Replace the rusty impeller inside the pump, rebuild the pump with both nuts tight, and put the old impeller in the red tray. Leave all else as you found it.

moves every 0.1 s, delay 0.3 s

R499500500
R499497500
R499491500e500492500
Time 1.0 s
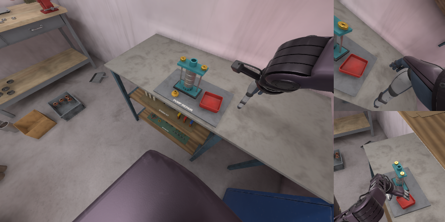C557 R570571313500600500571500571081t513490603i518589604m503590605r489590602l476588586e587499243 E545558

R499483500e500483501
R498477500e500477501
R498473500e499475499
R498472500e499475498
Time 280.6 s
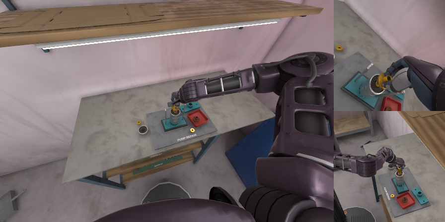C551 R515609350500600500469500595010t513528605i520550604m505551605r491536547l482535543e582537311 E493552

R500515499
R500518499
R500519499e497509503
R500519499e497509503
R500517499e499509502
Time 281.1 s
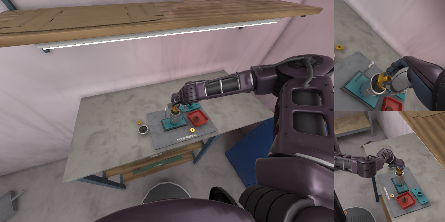C551 R515611350500600500469500595010t513528604i520550604m505551605r491536547l482535543e582538311 E493552

R500512499e500507501
Rt501513496m500494498e499505501
hold
hold
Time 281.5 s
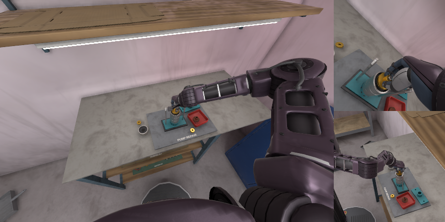C551 R515615350500600501469499595010t513528604i520550604m505551605r491536547l482535543e581541312 E493552

Rt501506498i500498499m500497499
Rt500499500i500499500m500499500
Rt500498500i500502500m500502500
Rt500495500i500504500m500504500
Rt500488501i500512501m500512501r500500501l500500501
Rt500472500i500528500m500526500r500497503l500498504
Rt501463499i500537499m500534499r500498505l500499503
R500508500t501464497i499535497m500532498r500499503l501498504
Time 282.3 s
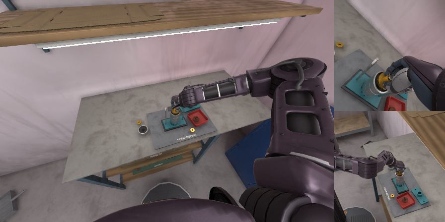C551 R515615350500600500469500595012t512527603i520551604m505552604r491536547l482535543e581541312 E493552

R499497501t500491499i500508499m500512499r500500502l500500502
R497486499t500505501i500493502m500496502r500500502
R489477495t499509502i501490503m500490503l500500501
R478474492t500506501i500494501r500500502l501500501
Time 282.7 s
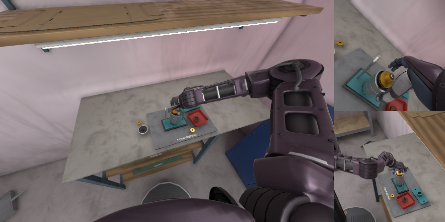C551 R515617350501600500469501595081t513493603i520587603m505585603r491534551l482534547e581542312 E493552

R464484488r500500502e472490512
R452496486i500499500l500500501e461495517
R447504484r500500502l500500501e453503518
R446505484r500500501e451505515
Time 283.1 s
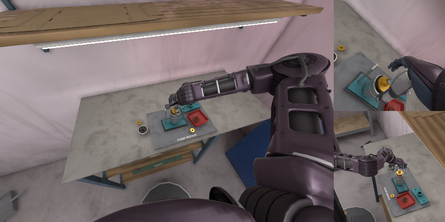C551 R511610349500600500469500595069t512498604i520580605m505580606r491534553l482533548e579537313 E493552

R447504483e449507512
R447505483e450509509
R450510484e451513506
R455519486l501499500e453516502
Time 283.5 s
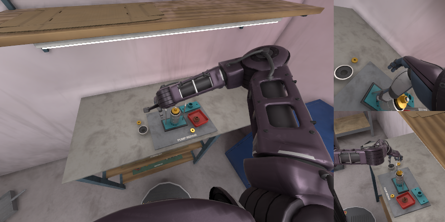C551 R491609342501600499469501595067t513500604i520579605m505579606r491534555l482533549e560537319 E493552

R471534491
R489546495
R499548498
R501545499
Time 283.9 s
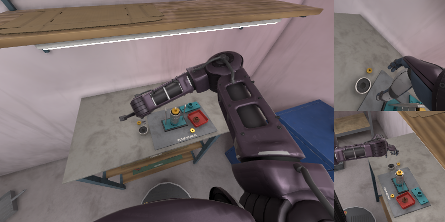C551 R471614336501600499469501595067t513500604i520579605m505579606r491534555l482533550e540542322 E493552

R500532499
R500519499
R500509499e501512498
Re505509499
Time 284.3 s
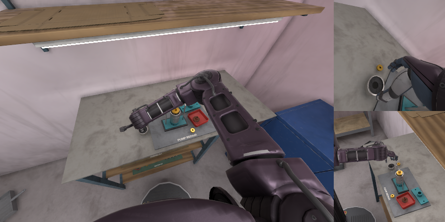C551 R468633335501600499469501595067t513500604i520579605m505579606r492533555l482533550e534556321 E493552

R500500499
hold
hold
hold
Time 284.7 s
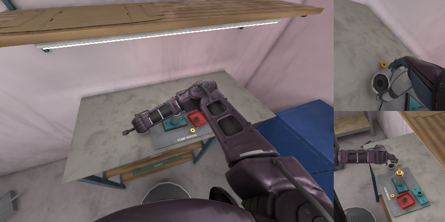C551 R468639335501600500469501595067t513500604i520579605m505579606r492533555l482533550e535563321 E493552

R499504498
R499508498
R500513498
R500515498
R500515498
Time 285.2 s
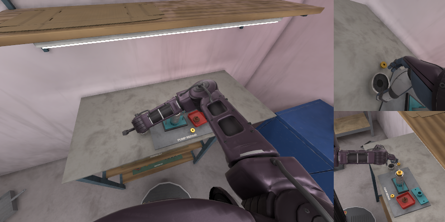C551 R468639335501600500469501595067t513500604i520579605m505579606r492533555l482533550e535563321 E493552

R499510499
R499506499
hold
hold
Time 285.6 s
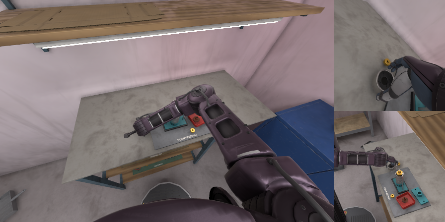C551 R468645335501600500469501595067t513500604i520579605m505579606r492533555l482533550e534567319 E493552

hold
Rt500505500i500495500m500496499
hold
Rt500505500i500495500m500495500
Rt500505500i500495500m500495500
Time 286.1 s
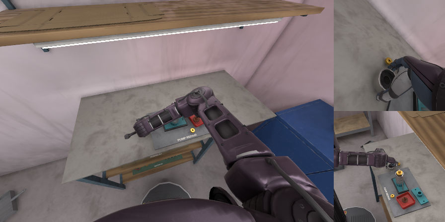C551 R468646335501600500469501595067t513500604i520579605m505579606r492533555l482533550e534569319 E493552

Rt500505500i500495500m500495500
Rt500499500i500495500m501495500
Rt500504500i500498500m500498500
Rt500514500i500495500m500496500r500501498l500500499
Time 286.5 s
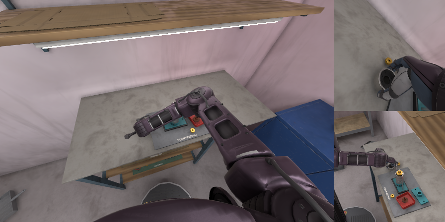C551 R468646335501600500469501595055t513505604i520572605m505573605r492533555l482533550e534569319 E493552

Rt501523498i499493500m500493499r500500497l500500498
Rt501524497i499491499m500491498
R500496500i499489499m500489498r500500498l501500498
R500491500r500500498l501501498
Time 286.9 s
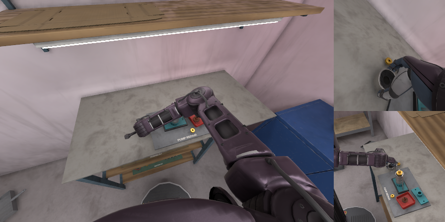C551 R468646335501600500469501595052t513506605i520571605m505572605r492534554l482533549e534569319 E493552

R499480499r500500498e501486503
R499467499r500500498l500500498e503476505
R499456499e506468506
R499450498r500500498l500500498e506465505
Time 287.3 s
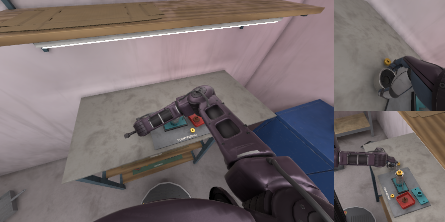C551 R468644335501600500469501595051t513508605i520571605m505572605r492534552l483533546e535568319 E493552

R499446499e506465503
R499445499
R501446499t502521497r500501499l500501499e505456499
R504448500e505450496
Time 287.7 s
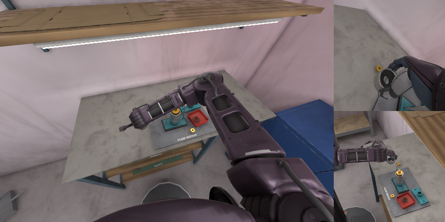C551 R468626335500600500469500595051t513508605i520571605m505572605r492533549l482533544e537556321 E493552

R514457504
R531471509
R545485513r500501499l500501499
R551491516
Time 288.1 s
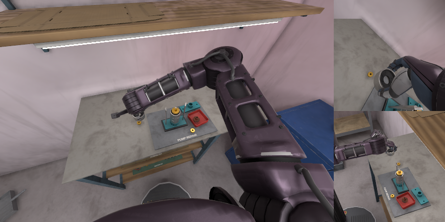C551 R469604335500600500469500595051t513508605i520571605m505572605r492534548l482534543e539539321 E493552

R551494516
R549494515
R548494514
R549494514e544499480
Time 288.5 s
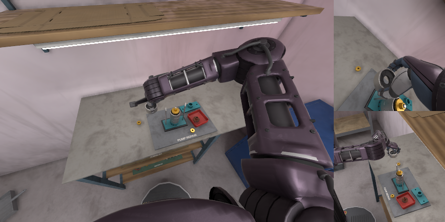C551 R487598341500600500469500595051t514508605i520571605m505572605r492535547l482535542e557533319 E493552

R544500513e538502481
R531511509e524508488
R517518505e512511495
R506516502
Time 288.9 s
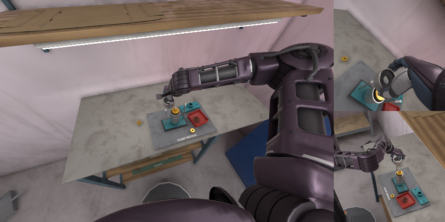C551 R508596348500600500469500595051t513508605i520571605m505572605r492535547l482535542e577533312 E493552

R500510500
hold
R499500498
hold
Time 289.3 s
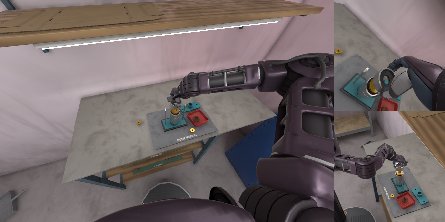C551 R515603350500600500469501595051t514508605i520571605m505572605r492535547l482535542e584537309 E493552

hold
hold
R499504497
R499509496
R500514496
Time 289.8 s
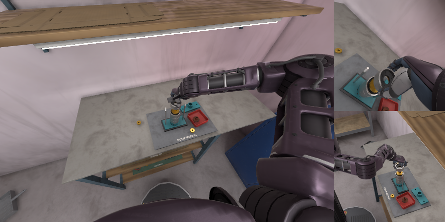C551 R515603350500600500469501595051t514508605i520571605m505572605r492535547l482535542e584538309 E493552

R500517498
R499518499
R499515499
R499511499
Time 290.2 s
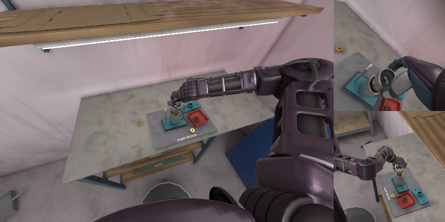C551 R515608349501600500469501595051t514508605i520571605m505572605r492535547l482535542e584540310 E493552

R499508498
R499504498
R499502498
hold
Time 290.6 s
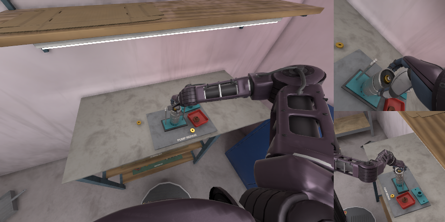C551 R515614350501600500469501595051t514508605i520571605m505572605r492535547l482535542e583544311 E493552

R499501499
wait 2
Rt500511499i499494500m500494499
Rt500501500i500500501m500500501
Rt500498500i500502500m500502500
Rt500496500i500504500m500504500
R499501499t500493500i500507499m500507499r500500501l500499501
R499499499l500498504
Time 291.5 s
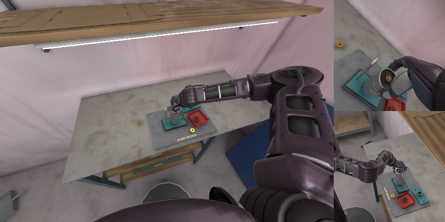C551 R515615350500600500469500595053t513507605i520572606m505572605r492535547l482535542e583545311 E493552

R499493499i500503500m500503500r500499505l500499503
R499484499r500499504l501498503e502488498
R501471501t499500500l501499504e505481495
R505462505r500500502e507476492
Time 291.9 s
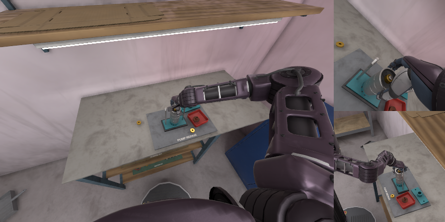C551 R515615349501600500469501595066t513500605i520578605m505579605r492535548l482534544e583545311 E493552

R516471518e511484490
R528486532500499500500r500500502l500500501e512492490
R535498541500498500500l500500501
R537502543500498500500r500500502
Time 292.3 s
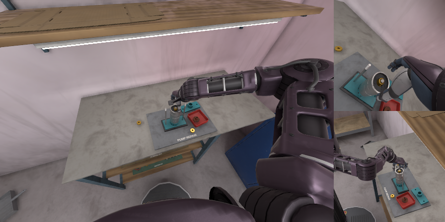C551 R516605351500600500469500595068t513499605i520579605m505579605r492534552l482532548e585539309 E493552

R537504542501498500500
R535506540501498500500
R530516534
R523529526501499499500
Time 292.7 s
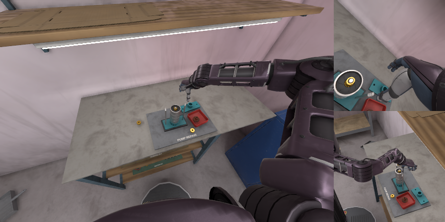C551 R529602366500600499467501594067t512499605i520579605m505579605r492534554l482532550e589537306 E493552

R513543514501499499500e491523509
R504551504e490525509
R499552499e489525507
R498547498
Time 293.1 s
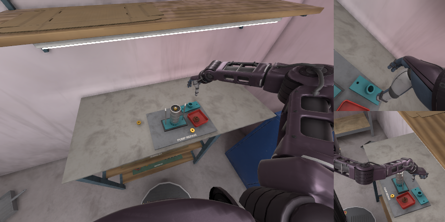C551 R543609381500600500465500594067t512499605i520579605m505579605r492534555l482532550e588543308 E493552

R499534498
R499521498500500500500
R499509499
hold
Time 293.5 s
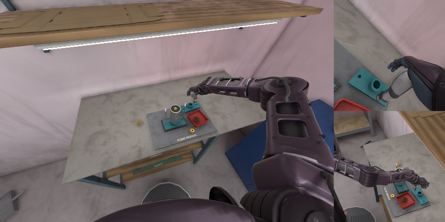C551 R544630383500600500465500594067t512499605i520579605m505579605r492534555l482532550e583554311 E493552

R499499499
hold
hold
R499503499500499500500t500510500i500490500m500490500
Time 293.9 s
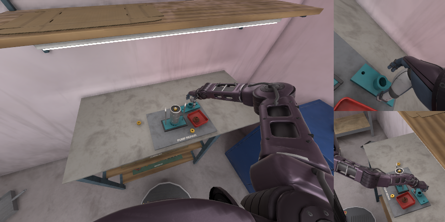C551 R544636382500600500465500594067t512499605i520579605m505579605r492534555l482532550e581558311 E493552

R499506498500498500500t500505500i500498500m500497500
R498510498500497500500i500498500m500497500
R498513498500497500500t500503500i500496500m500495500
R499514499i500496500m500495500
R500513498t500504500i500496500m500496500
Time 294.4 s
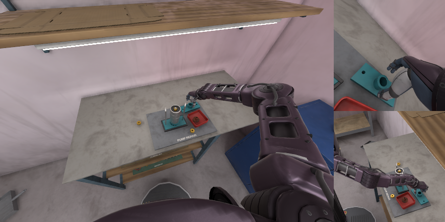C551 R544638382500600500463500593056t512505605i520573606m505574605r492534555l482532550e581559311 E493552

R500507499t500504500m500498500
Rt501512499i499494500m500494499r500500498l500501498
Rt500503500i500498500m500498500r499500500l500501500
R499499498t500497500i500500499m500501500l500500501
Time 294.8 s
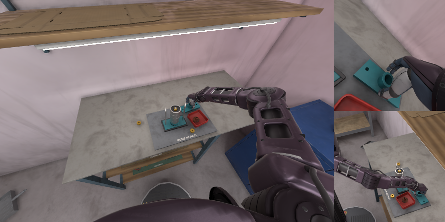C551 R544643382500600500461500592050t512508605i520571606m505570605r492534555l482532550e579563312 E493552

Ri500502500m500503500l500500501
hold
Rt500505500i500495500m500495500
Ri500495500m500495500
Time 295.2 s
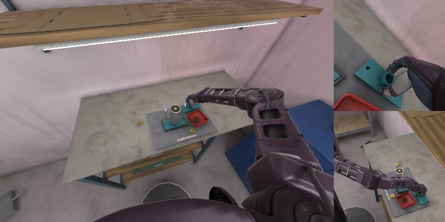C551 R544644382500600500461500592042t513513605i520568605m505567605r491534555l482533550e579563312 E493552

Ri500495500m500495500
Rt500505500i500495500m500495500
Rt500504500i500494500m500495500
Rt500499500i500494500m500495500
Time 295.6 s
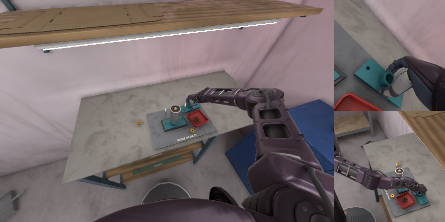C551 R544644382500600500461500592039t513514605i520565605m505565605r491534555l482533550e579563312 E493552

Ri500497500m501500500
Rt501512498i499495499m500496499r500500499
Rt502524494i499490497m500490496r500500497l501500498
Rt503531489i498485495m499486494
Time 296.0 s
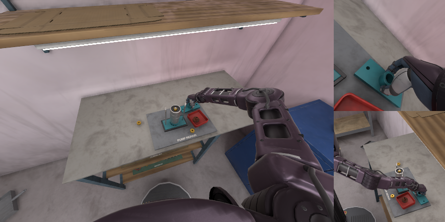C551 R544644382500600500461500592032t513516605i520560606m505560605r491534555l482533550e579563312 E493552

Rt503529490l501500498
R498494499t503529490i498484495m500485495r500500498l501500498
R498486499r500500498
R499472500r500500498l500500498
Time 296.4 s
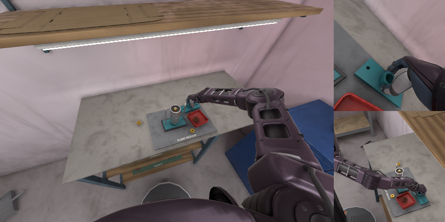C551 R544644382500600500461500592028t513518604i520559605m505559605r491534553l482533548e579563312 E493552

R499460499
R498448498t502530489r500500498l500500498
R498444498e513469494
R497443498e510469494
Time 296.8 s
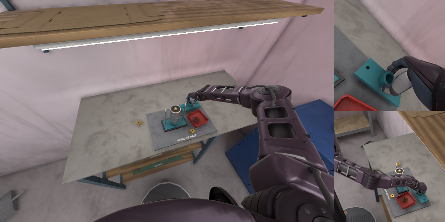C551 R544638382500600499461501592028t513518605i521558605m506559605r491534551l482533546e581560310 E493552

R495447495r500501498l500501499e509474494
R487453486500501500500e509475492
R478462475
R471471466500502499500
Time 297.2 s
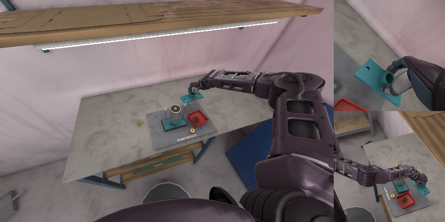C551 R543616382500600500461500592028t512518604i521558605m506559606r492534549l482533544e586548309 E493552

R467476463500503500500
R466479463500503500500t504529489m499485493r500501499l500501499
R466479463500503500500
R466479463500503500500
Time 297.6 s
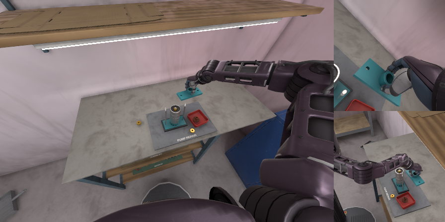C551 R535602372501600500463500593028t512518604i521558605m506559606r492535548l482534544e589539305 E493552

R467482464499503500500e489487505
R474495470499502500500e490493506
R482508479e490501507
R491513490e495506505
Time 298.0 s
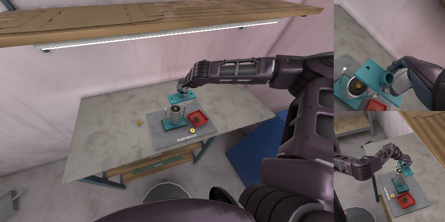C551 R521594357501600501468500595028t513518604i521558605m506559605r492536547l481535543e588535305 E493552

R497510496e497507503
R500505498e499505501
R500501498e499500500
R499498498
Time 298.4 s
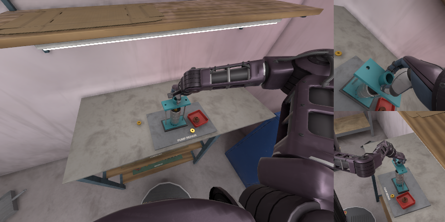C551 R515598350501600500469501595028t513518604i521558605m505559605r492536547l481535543e585535308 E493552

hold
hold
hold
R499500498501502501500
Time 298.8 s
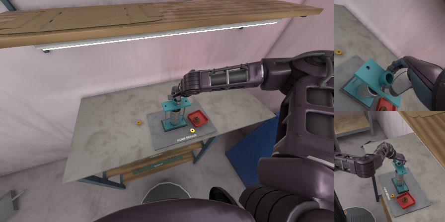C551 R515600350501600500469501595028t513518604i521558605m505559605r492536547l481535543e584535308 E493552

R498502498
R498505498
R499507498500501500500
R499509498
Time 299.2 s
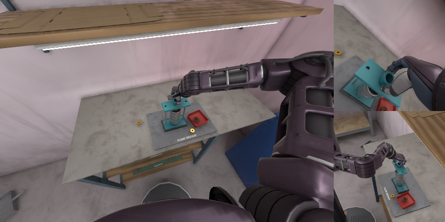C551 R515600350500600500470500595028t513518604i521558605m505559605r492536547l481535543e584536308 E493552

R499508498
R499507499
R499505498
R499502498
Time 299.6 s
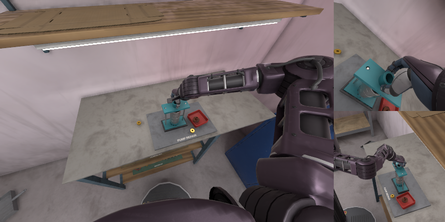C551 R515605350500600500471500596028t513518604i521558605m505559605r492536547l481535543e584538309 E493552

hold
R499498499
hold
hold
